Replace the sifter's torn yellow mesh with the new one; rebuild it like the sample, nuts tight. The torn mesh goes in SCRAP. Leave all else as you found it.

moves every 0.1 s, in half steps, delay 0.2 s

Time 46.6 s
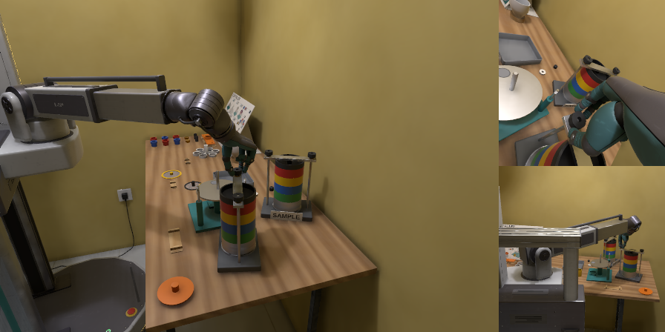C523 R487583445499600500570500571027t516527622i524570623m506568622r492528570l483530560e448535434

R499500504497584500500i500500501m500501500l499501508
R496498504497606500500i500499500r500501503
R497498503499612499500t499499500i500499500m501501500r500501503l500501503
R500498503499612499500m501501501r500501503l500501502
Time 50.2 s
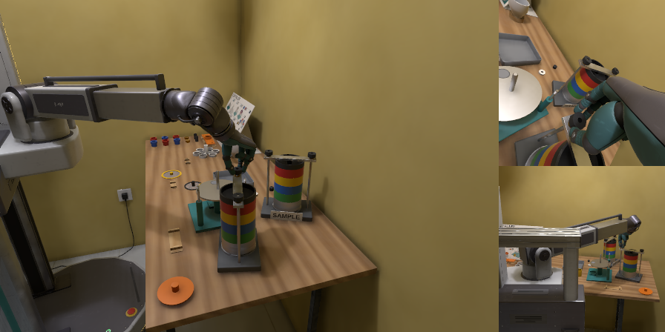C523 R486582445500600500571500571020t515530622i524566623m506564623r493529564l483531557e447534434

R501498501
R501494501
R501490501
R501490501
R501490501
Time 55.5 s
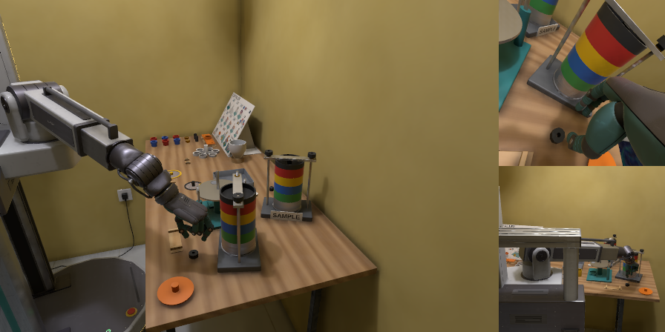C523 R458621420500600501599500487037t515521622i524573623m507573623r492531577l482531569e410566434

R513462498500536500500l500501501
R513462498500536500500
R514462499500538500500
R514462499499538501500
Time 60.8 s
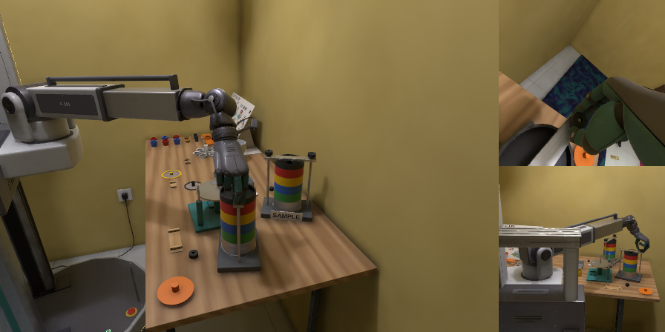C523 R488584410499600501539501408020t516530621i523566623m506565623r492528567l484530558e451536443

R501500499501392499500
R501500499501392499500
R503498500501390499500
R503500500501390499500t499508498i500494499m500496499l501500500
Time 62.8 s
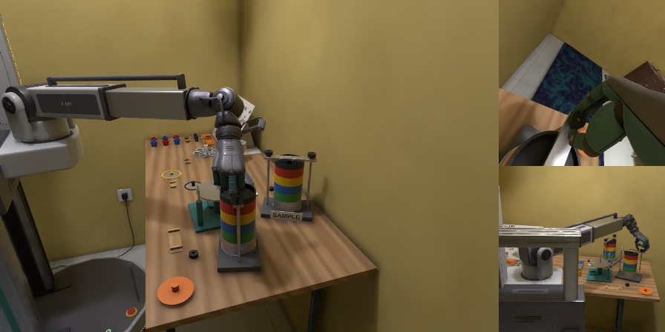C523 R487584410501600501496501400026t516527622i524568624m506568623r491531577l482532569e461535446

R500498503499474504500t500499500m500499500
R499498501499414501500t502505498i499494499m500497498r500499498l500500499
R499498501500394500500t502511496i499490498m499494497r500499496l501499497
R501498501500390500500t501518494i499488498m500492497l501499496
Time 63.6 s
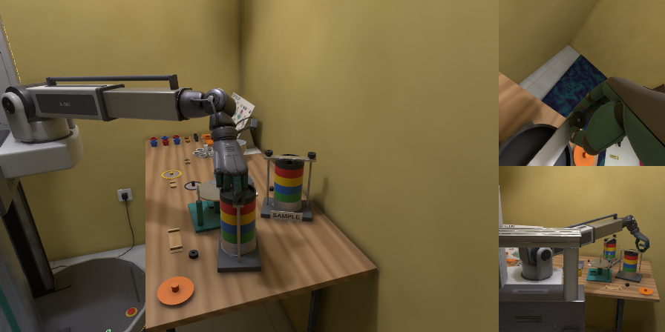C523 R487584410499600500538501408019t515531621i524566623m506564622r492531575l483531566e451536444

R503500500501390499500r500499496l500499496
R503500500501392499500
R504500501501392499500t502515495r500499496l500500497
R504500501501390499500t501508498i499495499m500496499r500500499l501500500
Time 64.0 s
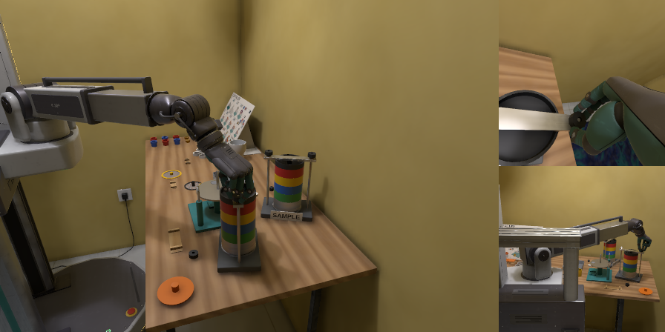C523 R488584409499600500594501465019t515531621i525566623m507565623r492529571l484530561e439535428

R504500501503388500500t500501500i500501500m500501500r500500502l500500502
R504500501503414500500t500500499l500500502
R501500501503458500500t500500499i500501500m500501500
Rt499500499i500501500m500501500
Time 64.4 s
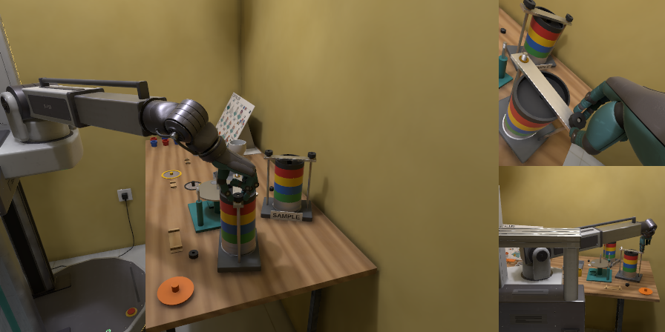C523 R488584409500600499590500544021t514529622i525566623m506565623r492529569l484530560e445535409

Rt499500500i500502500m500502500
Rt499496500i500504500m500505500
Ri500504500m500506500
Rt500497500m500504500l500500501
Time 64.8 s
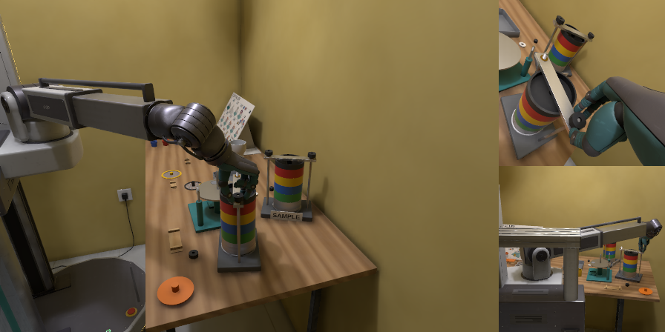C523 R488584409500600500580500560024t515528621i525568623m506566623r492529571l483530561e448536404

R501500501500528500500m500501500r500501503l500501505
R501500501499572501500i499500500r499502505l499501507
R497498503499600501500
R496498504499608499500r500501503
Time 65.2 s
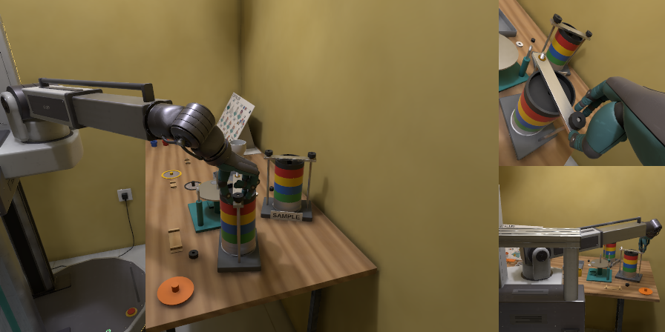C523 R488584409500600501585500553032t514525621i525572623m506572623r492529572l483530562e447536405

R499498504499610499500t501500501r500501502l500501502
R500498506497610500500l500501502
R500498506497610500500l500501503
R502498504496610499500
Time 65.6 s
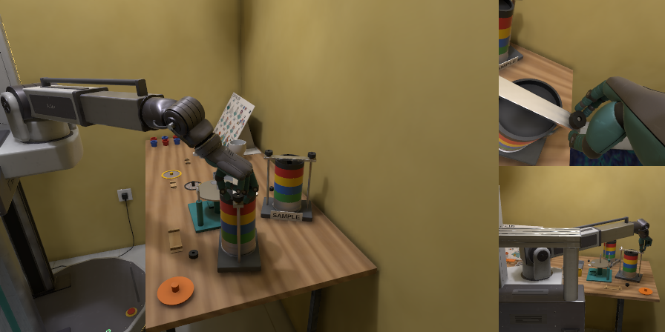C523 R487584409499600501598501479032t514524621i524571623m506571623r492531577l482531568e439536424

R502498504497610500500
R503498505497610500500t500501500i500498500
R504498504496610502500t500504500i500494500m500497500
R503498503497610503500t500506500i500493500m500496500
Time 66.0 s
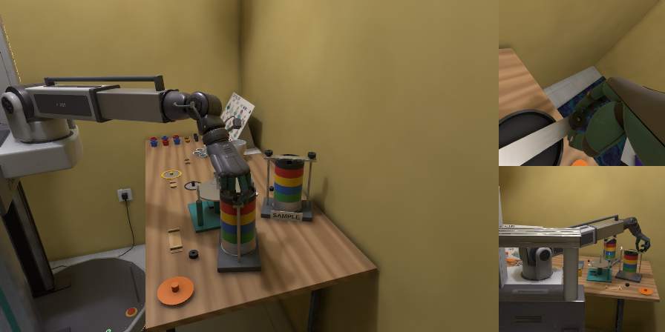C523 R487584409500600502552502414032t515524622i524571623m506571623r491532578l482532570e447536441

R503500503499610501500i500494500m500496501
R503500503499608501500t500504499i500497499m500496500
R503498503497554503500t501502499i499496499m499500500
R500498503500466503500t501509498i499493499m500497499r500499498l500500499
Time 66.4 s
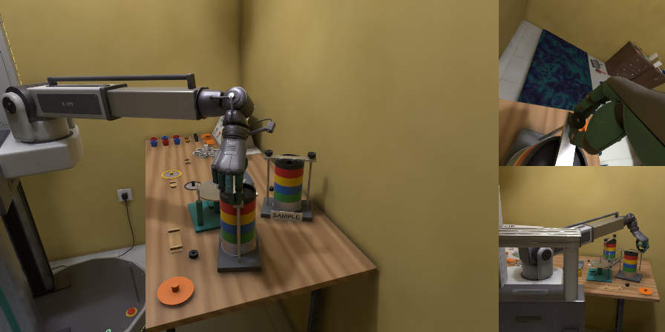C523 R487584410501600501473501404024t514528623i524566623m506568623r491532578l482532570e467535446

R497498503501410501500t502515495i498490498m500495497r500499496l501499497
R499498501500392500500t501517494i498489498m500493497l502499496
R500498500499390499500t501518493i498487497m500493497r500499496l502500496
R499498499499390499500r500499496l502500496
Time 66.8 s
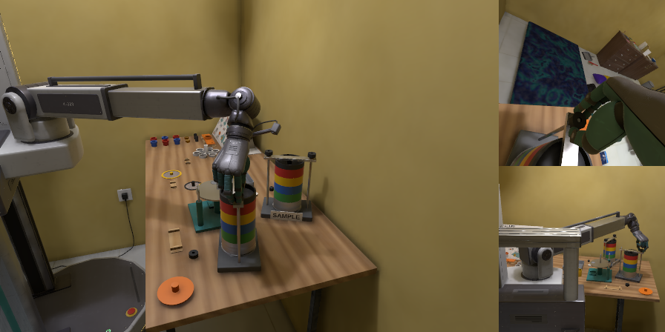C523 R488584410500600501480501402021t516530622i524566623m506566623r491531577l482532569e466535446

R499498499499390499500t501517494r500499496l501499496
R499498499501390499500r500499496l501499496
R501498499501392499500r500499496l500499496
R501498499500392497500
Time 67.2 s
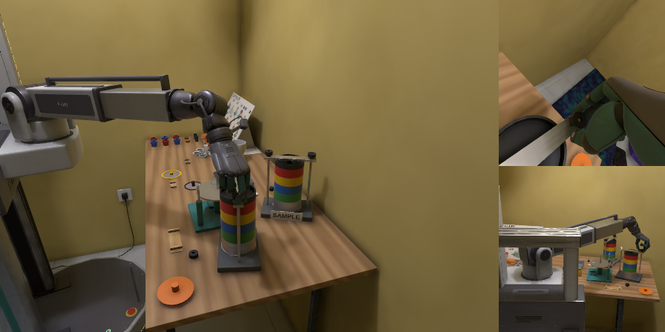C523 R488584409499600500558501419019t515531622i524565623m506565622r492530573l484531563e446536440

R501498499500390497500r500499496l500500498
R501498499501390499500t501516494i498489497
R504498498503390500500t500508498i499495499m500497499r500500499
R504498498503390500500t501500500i500501500m500501500r500501502l500500501
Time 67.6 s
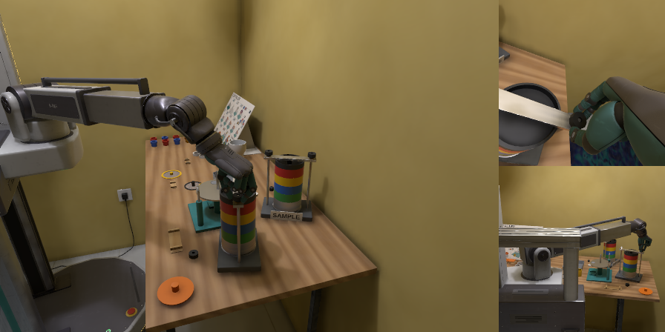C523 R488584409499600500599501486019t515531622i524565623m506565622r492529569l484530559e439535423

R503498500501446499500t500499500
R500500500501534499500i500501500m500501500r500500501
R497500503501590501500t499500500m500501500
R499498504500606500500t499499500i500501500m500502500
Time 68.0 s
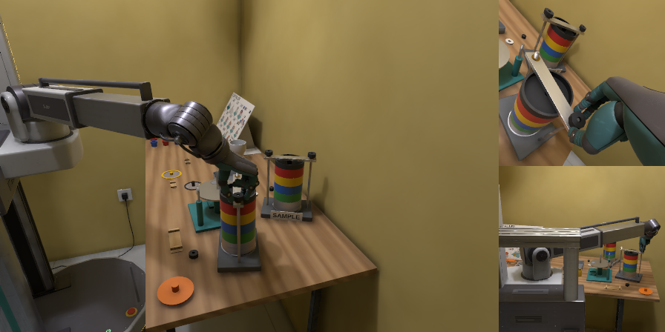C523 R488584409500600500587500549023t517529622i525567623m506566622r492529570l483530559e446535407

R500498503499610499500t500496500i499503500m500505500
R500498503497610500500i499504500
R502498504497610500500m500502500
R503498505497610500500t500498500r500501503l500500502
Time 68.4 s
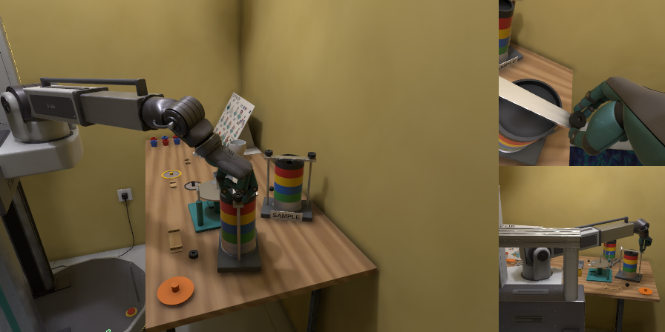C523 R487584409500600501598501479026t515528622i525569623m506569622r492529570l483530559e439536424

R503498505497610500500l500500505
R502498504497610500500t500501500i500497500m500501501r499502508l499503511
R502500504497610500500t500505500i500492500m500498501
R504500504499610501500i500491500m500496501
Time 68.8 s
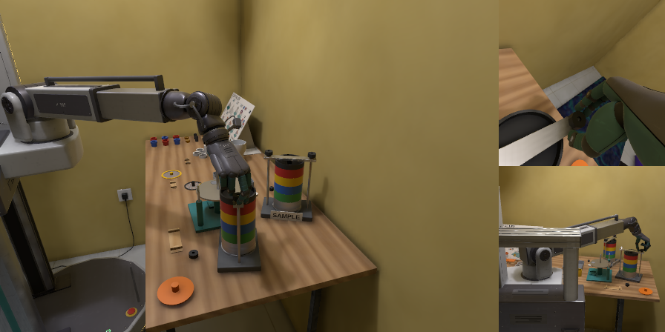C523 R487584409500600501552501415032t515524622i524572623m506571622r492530572l483530561e447535441

R504498504500610503500t500505500m500495500
R504498504500610503500t500504500i499497500m500494500l500500501
R503498503499554504500t501504499i499495499m500498499r500500499
R501498501499466504500t502511496i498492498m500496498r501499496l501499498
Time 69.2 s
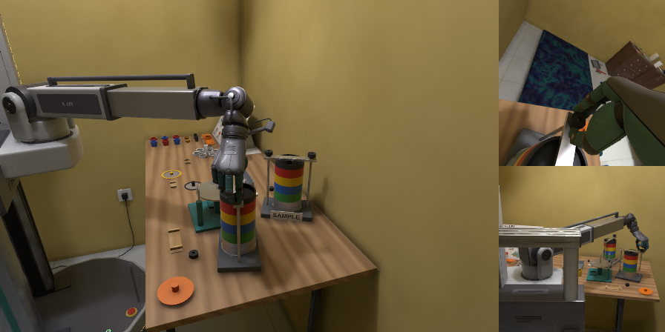C523 R487584410501600501474501404023t515528622i524566623m506568623r491531579l482533570e467535446

R499498501499410501500t504517494i498488498m499493497l501499496
R499498501500394500500t503516494m500494497r500499496l502499496
R500498500500390500500t502517494i499487497r500499496l501499496
R500498500500390500500m500495498r500499496l501499496
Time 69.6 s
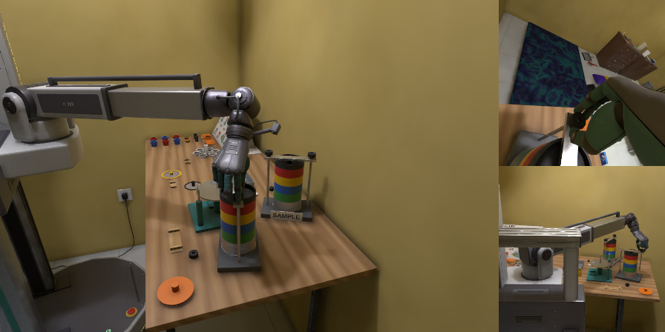C523 R488584410500600500481500402020t515530622i524566623m506565622r492531577l483532568e466535446

R501498501501390499500r500499496l501499496
R503498500501390499500r500499496l501500496
R501498499500392497500r500499496l501500497
R501500499501392499500
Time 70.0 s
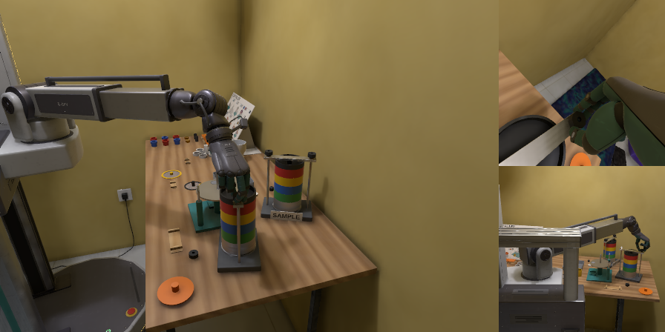C523 R487584409499600501558501419020t515531621i525566623m506565622r492529572l484530563e446535440

R503500500501390499500r500499496l500500498
R503498500501390499500t502515494
R503500500503390500500t501507498i499494499m500498499r500500499
R504500501503390500500t501500500i500501500m500501500r500501502l500500501
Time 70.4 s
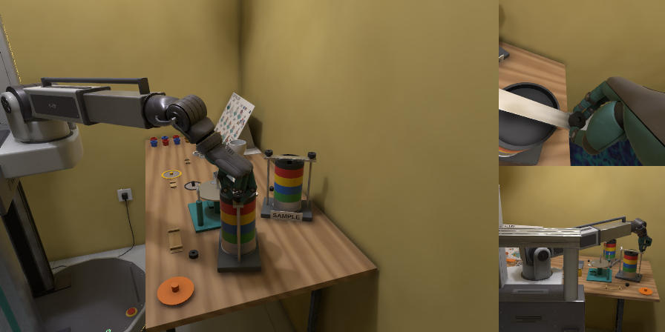C523 R488584409499600499599501486019t515531621i525566623m506565622r492528569l484530559e439535423

R503498503503418500500t500499500
R501498501503462500500i500501500m500501500r500500501
Rt499499500m500501500
R500500503501498501500t499499500i500501500m500502500
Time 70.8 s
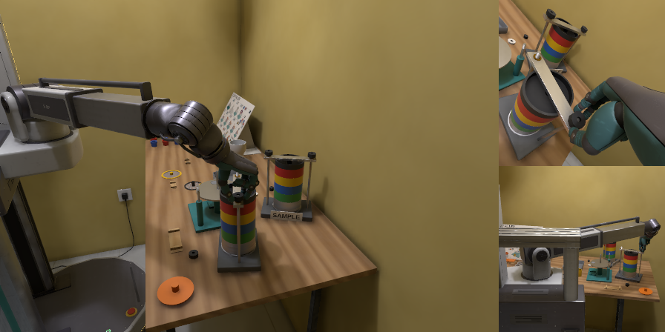C523 R488583409500600499583500556022t516529622i525568623m506566622r492529569l484530559e447535405

Rt500496500i500504500m500504500
Ri500504499
Rt500497500r500500501l500500502
R503500503500524500500i499501500r500501503
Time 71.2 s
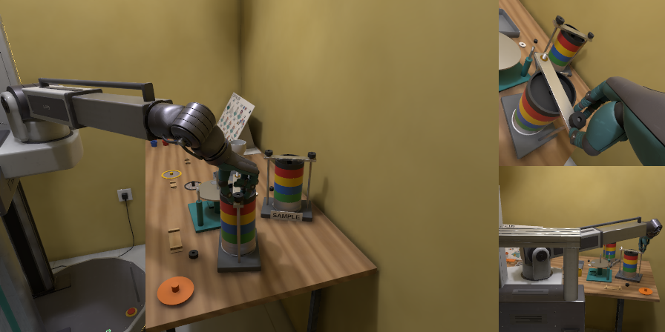C523 R488584409500600500580500560026t515528622i525569623m506568622r492529570l484530559e448535404

R500500503499568501500t500499500i499500500m500501501r499502505l499501508
R497498503499598501500i499499500r499502505
R499498504499608499500r500501503l499500504
R499498504499610499500r500501503l500501503
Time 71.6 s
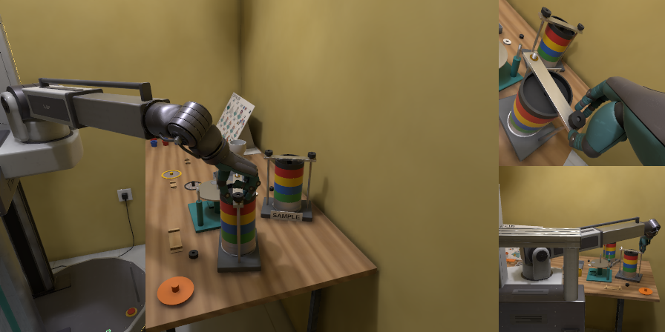C523 R488584409499600500592501540031t515525622i524572623m506570622r492529572l483530562e444535409

R500498506497610500500
R500498506497608500500l500502504
R500498506496608499500l500501502
R502498504496610499500l500501502
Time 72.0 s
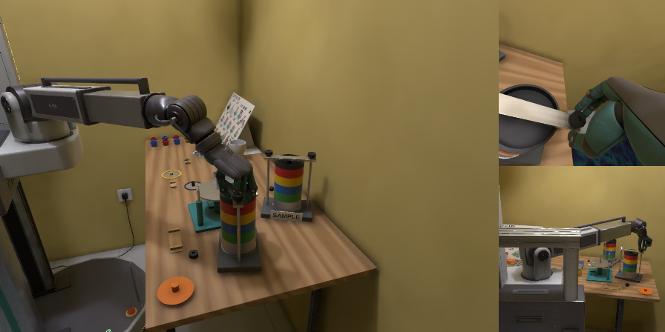C523 R487584409499600502592502461032t515524622i524571623m506571623r491531577l483531567e440535428

R503498505497610500500l500500502
R503498505499610501500t500503500i500498500m500496500
R504498504497610503500t500504500i500496500m500495500
R503500503497610503500t500504500m500495500
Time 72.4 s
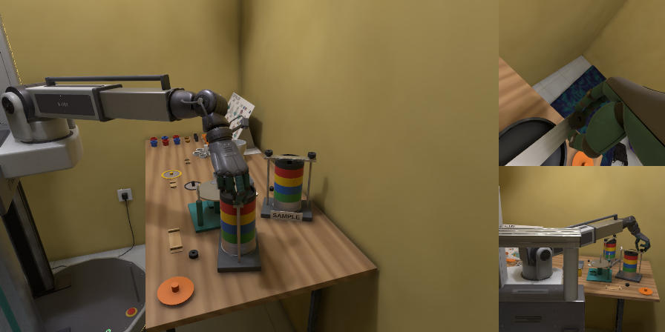C523 R487584409501600501536501407032t515524622i524571623m506571623r491531578l482532569e451535443

R503500503497610503500t500504500i500496500m500495500
Rt500503500i500496500
R501498501500476503500t500499500i500496500
R499498501501414501500t501503499i499499500m500497499
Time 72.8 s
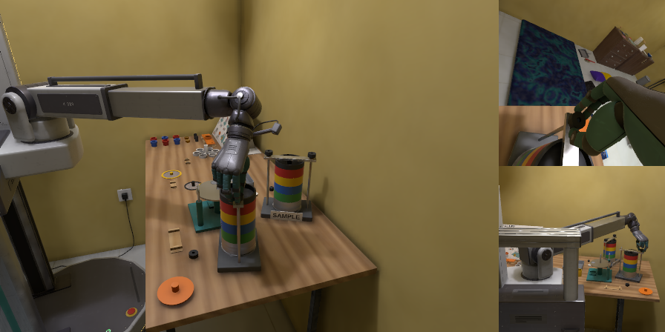C523 R487584410501600500457501410023t515528622i524567623m506565623r491531578l482532570e472535445

R499498501500392500500t501510497i499496499m500494498r500499497l501500498
R501498501500390500500t502517494i499492498m500492497r500499496l501499496
R500498500500390500500t501517494i499490497m500492496l502499496
R501498501500390497500t501517494m500491496r500499496l502499496
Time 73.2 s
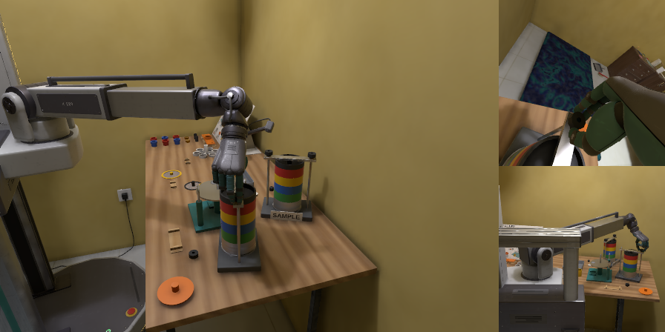C523 R487584410499600501499501400021t515529622i524567623m506564623r491531578l482532570e461535446

R501498501500390497500i498490498r500499496l502500496
R503498500501390499500t501516495r500499496l501499496
R503498500501390499500r500499496l501499496
R503498500501392499500r500499496l500499496
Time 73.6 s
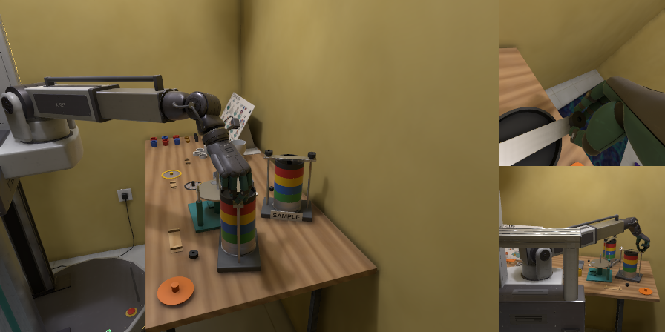C523 R487584409499600500572501431019t515531621i524567623m506563623r492530574l484531564e443535437

R503500500501392499500
R504500501503390500500t500508498i499495499m500495499r500500499l500501500
R503500503503390500500t499500500i500500499m500501500r500501502l500500502
Rt500499500i500501500
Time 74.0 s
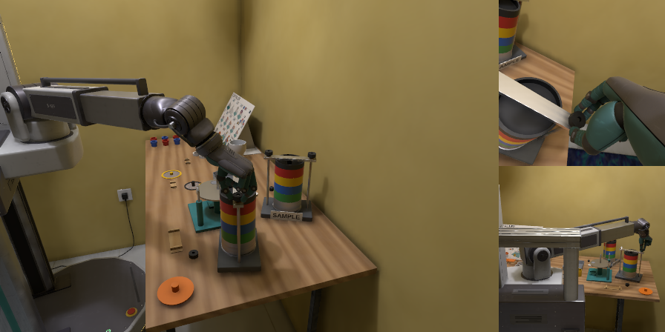C523 R488584409499600499600501504019t516530621i524567623m506563623r492529570l484530559e440535418

R500500503503524500500i500501500
R497500503501586501500t500499500m500501500
R497498503500608500500i500501500m500501500
R500498503499610499500t500496500i500504500m500503500
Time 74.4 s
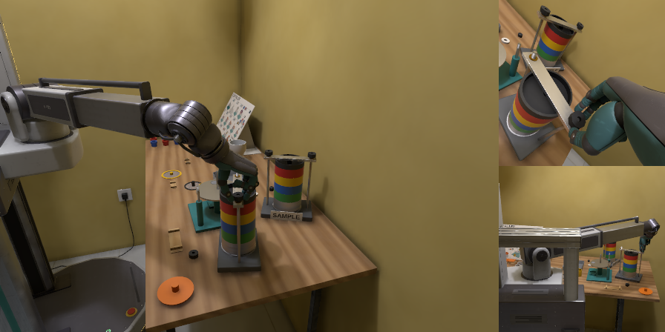C523 R488584409499600500592501540023t515529622i524569623m506565623r492530572l484530561e444535409

R500498506499610499500t500497500i500504500m500503499
R500498506499610499500
R502498504497610500500t500499500i500499500m500503500r500500503l499501504
R504496504497610500500t500499500i500499500r500501503l499501505
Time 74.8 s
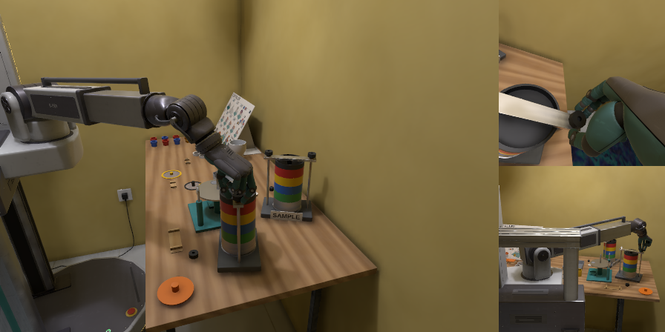C523 R487584409499600501592501462029t515526622i524572623m506568623r492530572l484530561e439535428

R504496504497610500500r500501503
R504498504496610502500t500503500i500497500m500497500r499501504l499502507
R504500504496612502500t500504500i500494500m500495500
R504498504497612500500t500504500
